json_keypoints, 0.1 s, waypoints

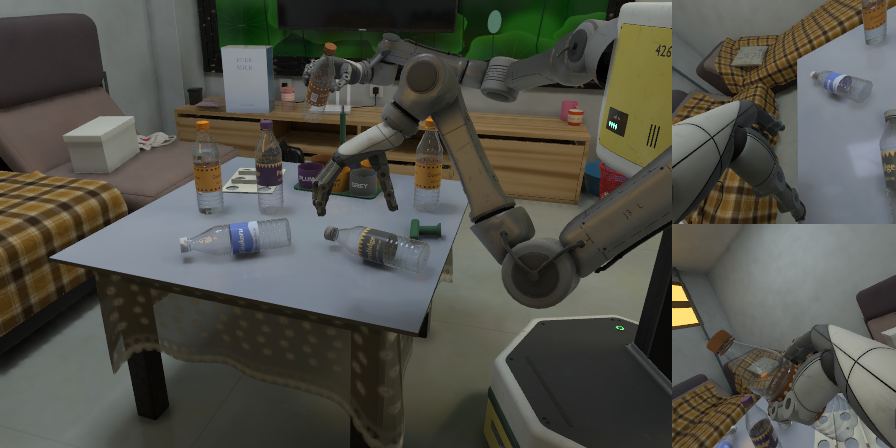R 629 -615 796, 48 82 -32, 85 -35 39, 55, tips 13 15 134, 25 86 135, 7 87 135, -11 87 131. L 596 -1 684, 0 0 -100, -100 0 0, 104, tips 9 10 133, 25 -112 135, 6 -113 135, -11 -113 131. Base. Camera 692 850 1022, -6 -91 -40, -100 7 0
{"right": {"points": [570.4, -713.3, 833.6, 596.7, -602.2, 781.1, 660.4, -628.7, 810.5], "thumb": [12.8, 15.1, 133.7], "index": [25.1, 86.1, 134.9], "middle": [6.6, 86.6, 135.3], "ring": [-11.1, 86.8, 130.9]}, "left": {"points": [596.7, -0.7, 803.8, 534.6, -0.6, 683.9, 658.3, -0.6, 683.6], "thumb": [8.8, 9.9, 133.1], "index": [24.9, -112.5, 134.8], "middle": [6.5, -112.6, 135.3], "ring": [-11.4, -113.3, 131.3]}, "base": [0.0, 0.0, 0.000]}

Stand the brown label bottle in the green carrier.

{"right": {"points": [558.7, -781.1, 778.5, 621.4, -676.0, 760.3, 664.5, -717.2, 771.3], "thumb": [11.7, 32.1, 131.2], "index": [24.5, 77.2, 134.0], "middle": [6.5, 82.8, 135.1], "ring": [-11.1, 84.1, 130.6]}, "left": {"points": [596.9, -0.9, 804.2, 534.9, -0.8, 684.3, 658.6, -0.8, 684.1]}}
